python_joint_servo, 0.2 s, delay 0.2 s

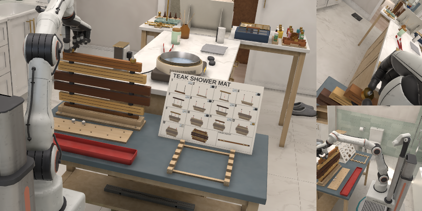R joints -20 16 67 -34 73 2, 698 207 313, 0 0 -100, 100 0 0, 10, tips 25 44 155, 25 87 156, 9 63 99, -14 59 88, -30 58 80. Torso joints 284. Base. Camera -880 -625 856, 88 23 -41, 28 -96 7
arm.servo_j([-0.353, 0.274, 1.172, -0.596, 1.282, 0.038])
arm.gripper.move(0.010)
arm.move_thumb(0.025, 0.044, 0.155)
arm.move_index(0.025, 0.087, 0.156)
arm.move_middle(0.009, 0.063, 0.099)
arm.move_ring(-0.014, 0.059, 0.088)
arm.move_little(-0.030, 0.058, 0.080)
torso.move(0.284)
base.move(0.000, 0.000, 0.000)

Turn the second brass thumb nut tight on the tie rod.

arm.servo_j([-0.356, 0.276, 1.169, -0.599, 1.286, 0.040])
arm.gripper.move(0.014)
arm.move_thumb(0.013, 0.042, 0.155)
arm.move_index(0.037, 0.089, 0.156)
arm.move_middle(0.009, 0.063, 0.098)
